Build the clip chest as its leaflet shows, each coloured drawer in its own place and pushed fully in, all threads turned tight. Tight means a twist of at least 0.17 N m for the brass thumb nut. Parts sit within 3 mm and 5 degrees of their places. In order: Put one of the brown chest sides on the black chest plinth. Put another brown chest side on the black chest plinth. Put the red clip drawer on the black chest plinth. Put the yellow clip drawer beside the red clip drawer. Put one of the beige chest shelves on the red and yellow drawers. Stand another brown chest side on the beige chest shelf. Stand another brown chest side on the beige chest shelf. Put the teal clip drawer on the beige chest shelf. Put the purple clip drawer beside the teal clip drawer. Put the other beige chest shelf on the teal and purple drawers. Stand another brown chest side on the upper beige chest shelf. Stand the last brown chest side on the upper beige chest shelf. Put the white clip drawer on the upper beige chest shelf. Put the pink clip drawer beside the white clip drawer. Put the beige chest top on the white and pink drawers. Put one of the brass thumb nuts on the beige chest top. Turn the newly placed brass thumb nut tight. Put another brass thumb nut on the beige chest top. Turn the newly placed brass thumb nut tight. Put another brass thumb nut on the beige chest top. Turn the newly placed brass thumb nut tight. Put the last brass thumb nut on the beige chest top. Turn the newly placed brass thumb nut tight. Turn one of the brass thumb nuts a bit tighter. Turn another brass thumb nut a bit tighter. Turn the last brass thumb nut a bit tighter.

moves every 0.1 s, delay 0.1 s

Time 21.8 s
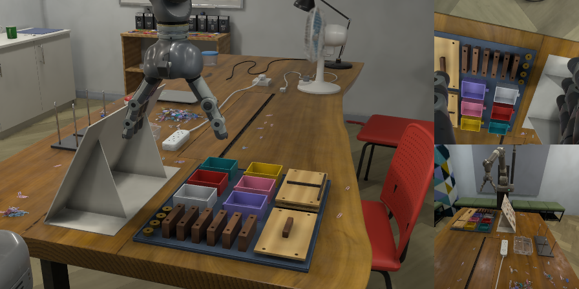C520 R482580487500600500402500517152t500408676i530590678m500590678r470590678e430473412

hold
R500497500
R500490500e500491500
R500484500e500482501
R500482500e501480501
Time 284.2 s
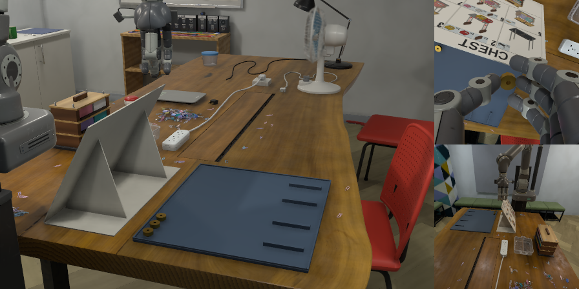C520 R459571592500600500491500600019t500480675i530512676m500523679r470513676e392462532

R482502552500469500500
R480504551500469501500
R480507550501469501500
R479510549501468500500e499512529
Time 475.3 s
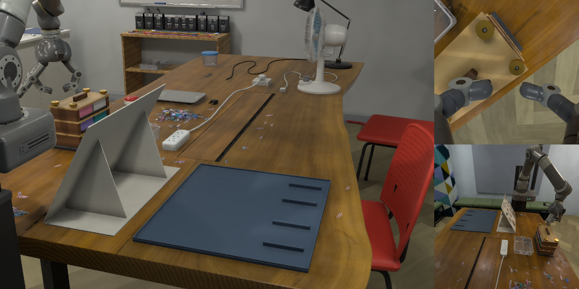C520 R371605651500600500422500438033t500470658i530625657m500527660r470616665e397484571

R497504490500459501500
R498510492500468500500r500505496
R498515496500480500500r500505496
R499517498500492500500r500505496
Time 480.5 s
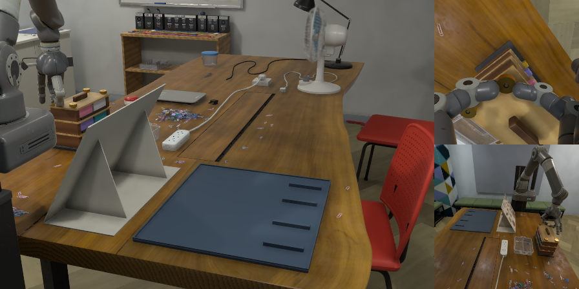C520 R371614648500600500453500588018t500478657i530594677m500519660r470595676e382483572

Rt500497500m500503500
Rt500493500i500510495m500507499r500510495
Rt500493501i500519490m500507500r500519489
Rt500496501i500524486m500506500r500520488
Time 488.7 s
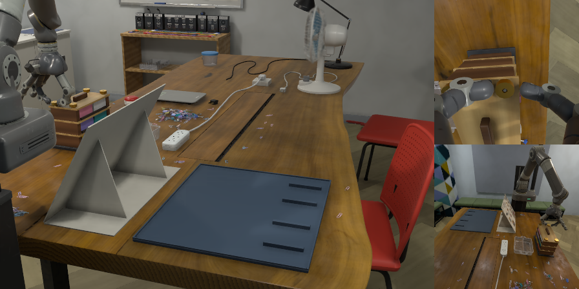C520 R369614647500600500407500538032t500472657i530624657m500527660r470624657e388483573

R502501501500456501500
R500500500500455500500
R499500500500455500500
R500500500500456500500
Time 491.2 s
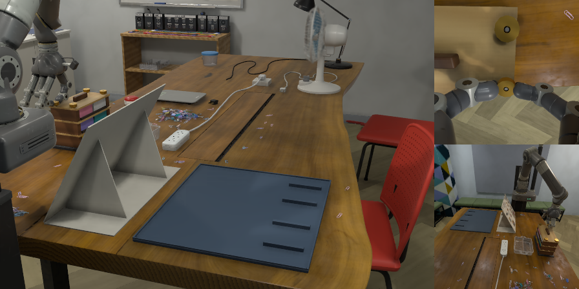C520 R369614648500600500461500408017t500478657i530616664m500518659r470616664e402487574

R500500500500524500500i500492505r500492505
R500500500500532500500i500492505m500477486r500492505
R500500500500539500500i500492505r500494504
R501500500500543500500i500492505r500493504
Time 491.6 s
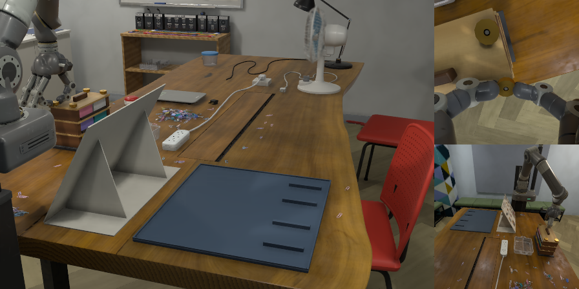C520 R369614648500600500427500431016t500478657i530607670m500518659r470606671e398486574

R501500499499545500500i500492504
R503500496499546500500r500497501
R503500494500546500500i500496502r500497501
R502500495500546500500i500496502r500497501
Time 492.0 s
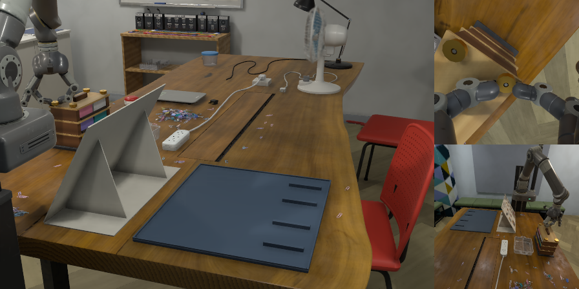C520 R369614649500600500401500484015t500479657i530598675m500518659r470601674e393485574

R501500497500546500500r500495502
R499500495500545501500
R498500493500545501500
R496500492499544500500
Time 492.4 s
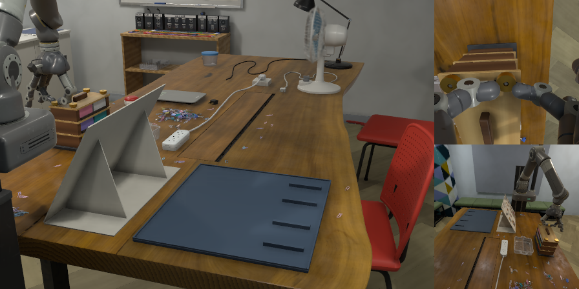C520 R371614649500600500418500558012t500480657i530595676m500515659r470596675e387484573

R494499494500534500500t500514493m500478487r500498501
R493499494500522500500
R493499495500511500500
R494498497t500513494m500480488
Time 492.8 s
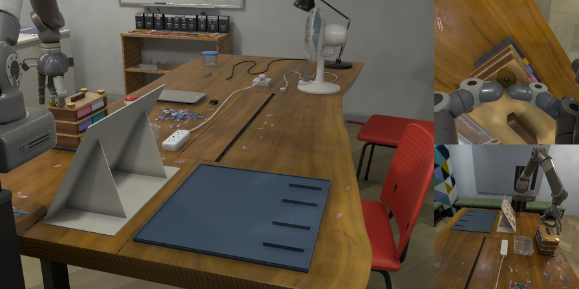C520 R371615648500600500452500588000t500486655i530595677m500509657r470595676e383483573

hold
hold
R499500499500500500500t500513494m500480487
hold
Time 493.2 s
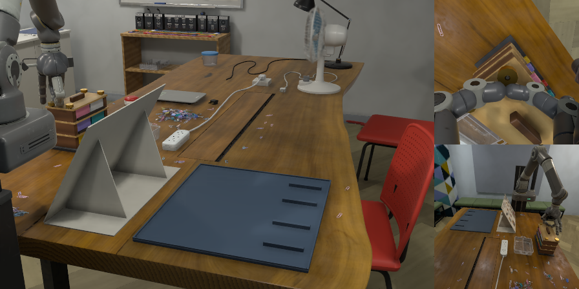C520 R371615648500600500454500589000t500488655i530595677m500507658r470594676e383483573

Rt500512494m500481488
Rt500512494m500480488
hold
R500500500500500500500t500513493m500480487
Rt500512493
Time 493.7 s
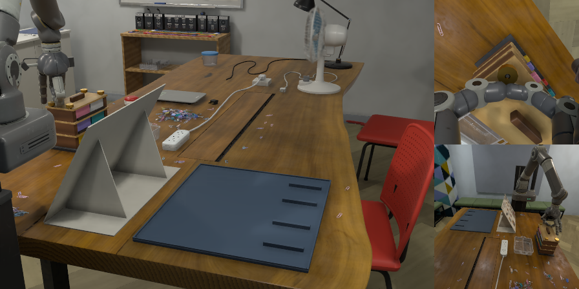C520 R372614649500600500454500589000t500489656i530595677m500506658r470594676e384483573

hold
R499500499t500511493m500481487
R500500500500500500500t500510493m500482487
hold
Rt500509493m500483487
Rt500508493m500484487
Rm500485487
R497499498t500503495i500504498m500491491r500505498
R493498496500498500500t500490500i500516491m500508499r500516491
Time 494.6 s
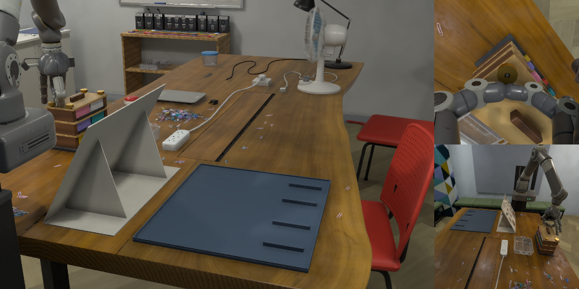C520 R372615649500600500454500589000t500489654i530595677m500506656r470594676e384483573

R492498497t500478504i500517491m500525504r500522487
R493499497t500477504i500525483m500529506r500516490
R493500498t500483504i500516489m500528507r500515489
Rt500492501i500512491m500512502r500511491
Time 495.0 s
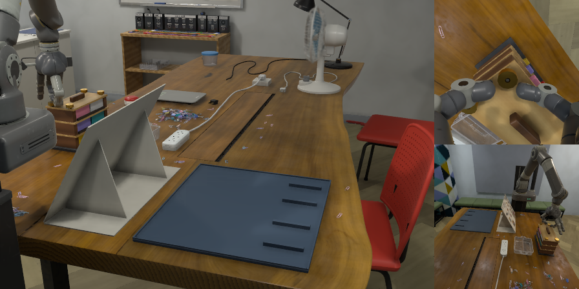C520 R369614647500600500453500588039t500468657i530619662m500531660r470616664e383483572

Rt500498501i500506495m500501500r500509493
R502500500t500501500m500496499
Rt500502501m500495500
Rt500503501
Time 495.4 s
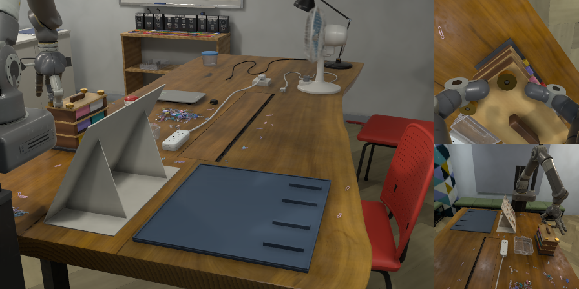C520 R370614648500600500453500588041t500467657i530625657m500532660r470625657e383483572

Rt500502500m500497500
Rt500502500
Rm500498500
hold
Rt500501500
Rt500501500
R500499500t500502500m500499500
hold
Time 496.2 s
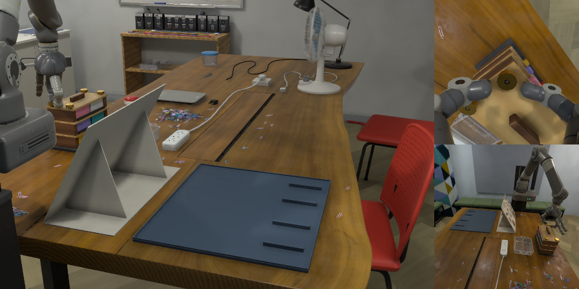C520 R370614648500600500453500588035t500470658i530625657m500528660r470625657e383483572

Rt500501500
R500499500
R500496500
R500491500
R500486500
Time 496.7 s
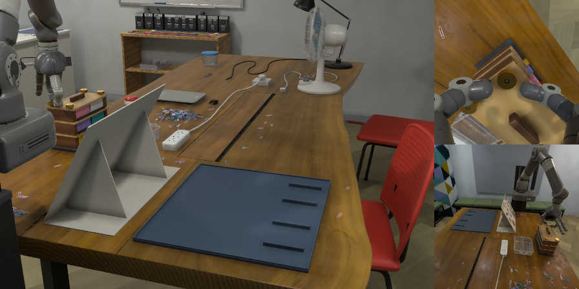C520 R370613648500600500453500588033t500471658i530625657m500527660r470625657e383482572

R500481500
R500478500
R500478500
R501481500
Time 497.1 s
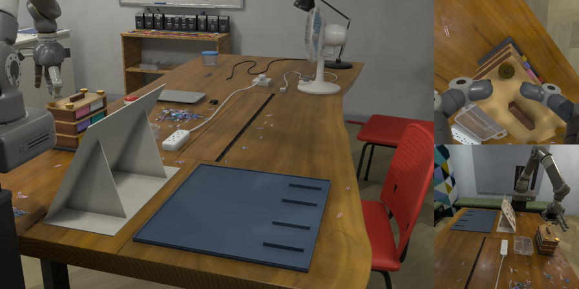C520 R370604648500600500453500588033t500471658i530625657m500527660r470625657e383478567

R501487500
R500492500
hold
hold
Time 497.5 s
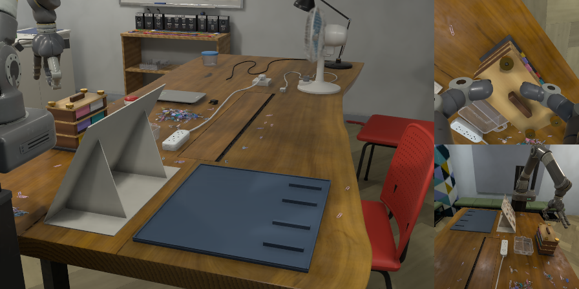C520 R370599648500600500453500588033t500471658i530625657m500527660r470625657e383477565

hold
R503501507500495500500
R505502515500488500500
R509505528500479500500
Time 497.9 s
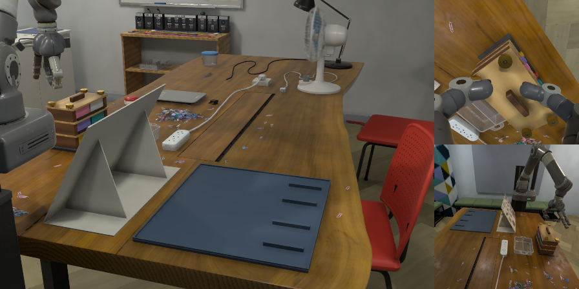C520 R371599651500600500445500584033t500471658i530625657m500527660r470625657e384479568

R513506539500470500500
R516507546500464500500
R516508549501461500500
R516508549501461500500
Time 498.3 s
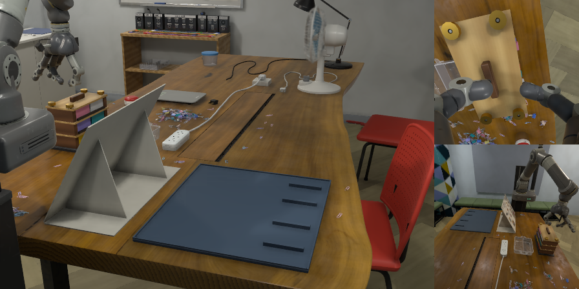C520 R377602670500600499410500545033t500471658i530625657m500527660r470625657e390492581

R515508548501463500500
R513512540501469500500
R510516529501477500500
R505517516501488500500
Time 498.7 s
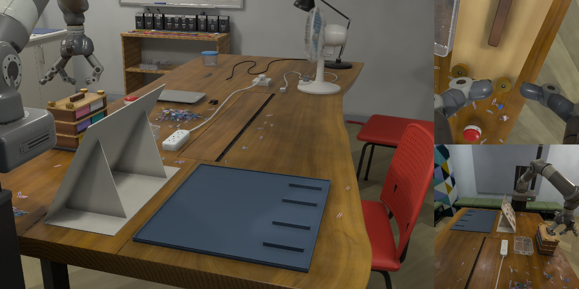C520 R383608687500600499400500499033t500471658i530625657m500527660r470625657e393511594

R501516505501496500500
R500513500
R500510499
R500506500
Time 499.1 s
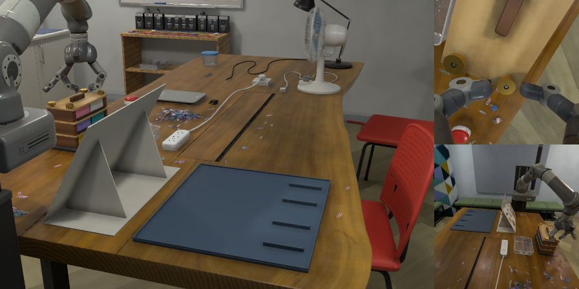C520 R383614689500600500400500495033t500471658i530625657m500527660r470625657e393514595

hold
hold
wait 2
Rt500505500m500495500
hold
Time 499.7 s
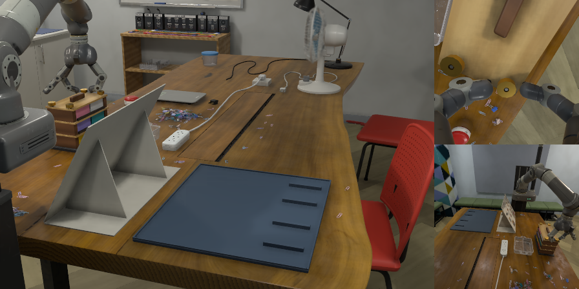C520 R383614689500600500400500495033t500471658i530625657m500527660r470625657e393514595

Rm500495500
Rt500503500m500495500
Rt500503500m500495500
Rm500498500
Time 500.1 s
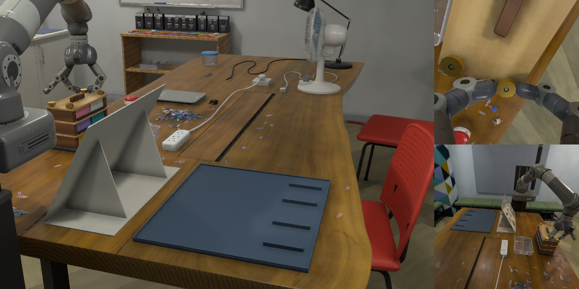C520 R383614689500600500400500495022t500475659i530625657m500521661r470625657e393514595

Rt500501499m500496498
Rt500506496i500497503m500487493r500496503
Rt500512493i500493506m500478487r500493506
Rt500514492i500491508m500476485r500493506
R501499500500504500500t500515492i500492507m500475486r500492506
R501499500500511500500i500492506r500492506
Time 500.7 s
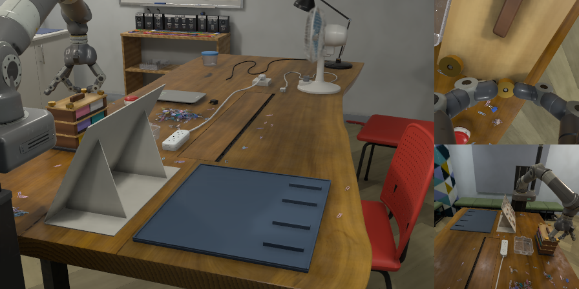C520 R383615689500600500400500495017t500477657i530619662m500518659r470619662e393515595

R501499500500519500500i500492506r500492506
R501499500500529500500i500494504r500492505
R501499500500536500500i500494504r500492505
R501499500500541500500i500497502r500492505
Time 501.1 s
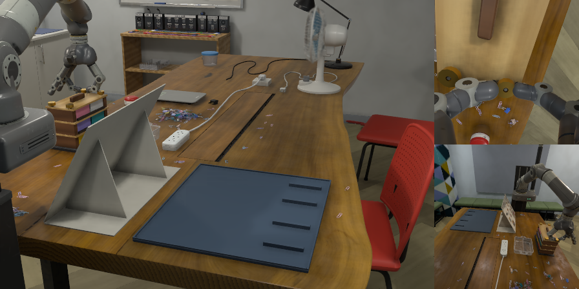C520 R383615689500600500403500524017t500478657i530611669m500518659r470610668e391514596

R501499499500544500500i500496502r500492505
R501499499500545500500
R501499499500545500500
R501500500500545500500i500496502r500499500
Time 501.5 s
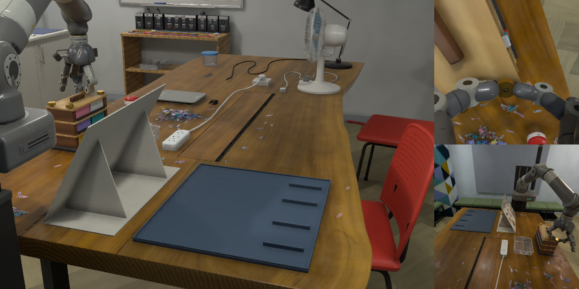C520 R383614689500600500438500579016t500478657i530605672m500518660r470601674e388514596

R501500500500545500500i500495503
R501500499500545500500
R500500499500545500500i500496502r500498501
R500500499500545500500
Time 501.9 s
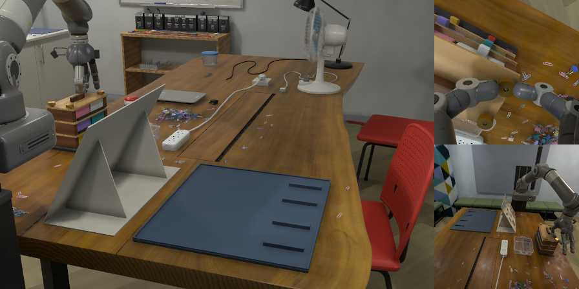C520 R383614689500600500502500600016t500478657i530601674m500518660r470599674e384513596

R500500499500540500500i500499500m500475485r500496501
R500500499500529500500i500499500r500498501
R498500500501517500500
R495500501i500497501m500477486r500499500
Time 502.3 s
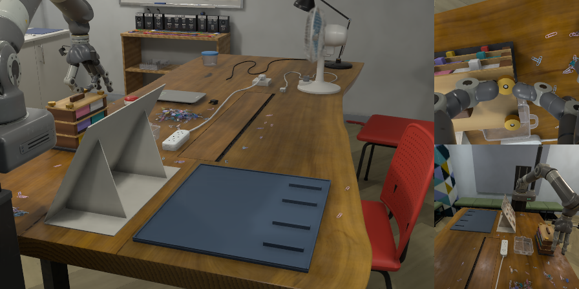C520 R385614688500600500558501581015t500478657i530598675m500517659r470596676e381513595

R495500502500501500500
hold
hold
R499500500500500500500
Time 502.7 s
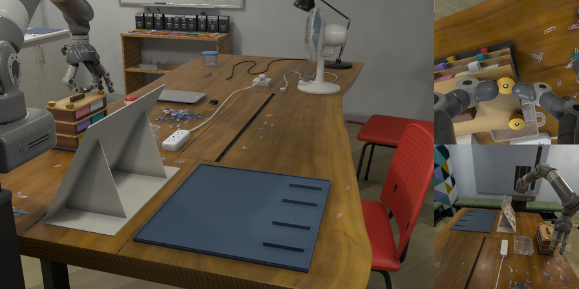C520 R384614688500600500561500579015t500478657i530595676m500517659r470595676e380513595

hold
hold
R498500501
R500500500
hold
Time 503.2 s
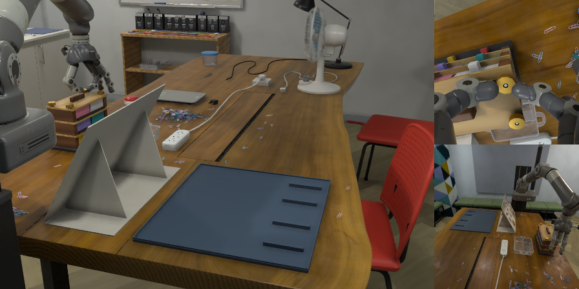C520 R385614688500600500561500580015t500478657i530595676m500516659r470595676e381512595

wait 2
R499500500t500511495m500483490
R496500501t500504498m500494497
R494500502t500499500m500501500
Rt500498500m500501500
